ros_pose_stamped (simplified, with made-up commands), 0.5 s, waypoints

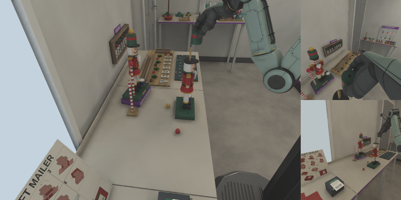R 477 -265 449, 50 10 -86, 22 -97 2, 48, tips 20 22 149, 31 89 150, 8 88 150, -13 52 68. Base. Camera 500 655 739, 19 -77 -61, -98 -21 -3
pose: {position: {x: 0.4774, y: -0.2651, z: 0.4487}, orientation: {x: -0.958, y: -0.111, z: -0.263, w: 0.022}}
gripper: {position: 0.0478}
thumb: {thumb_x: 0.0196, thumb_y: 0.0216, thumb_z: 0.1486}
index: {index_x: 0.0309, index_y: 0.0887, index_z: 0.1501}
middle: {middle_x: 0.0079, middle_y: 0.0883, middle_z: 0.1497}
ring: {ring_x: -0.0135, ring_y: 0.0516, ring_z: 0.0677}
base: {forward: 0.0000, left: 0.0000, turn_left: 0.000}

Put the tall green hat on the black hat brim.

pose: {position: {x: 0.4963, y: -0.2361, z: 0.4493}, orientation: {x: -0.959, y: -0.111, z: -0.259, w: 0.024}}
gripper: {position: 0.0329}
thumb: {thumb_x: 0.0206, thumb_y: 0.0386, thumb_z: 0.1457}
index: {index_x: 0.0298, index_y: 0.0795, index_z: 0.1489}
middle: {middle_x: 0.0078, middle_y: 0.0801, middle_z: 0.1476}
ring: {ring_x: -0.0135, ring_y: 0.0517, ring_z: 0.0677}
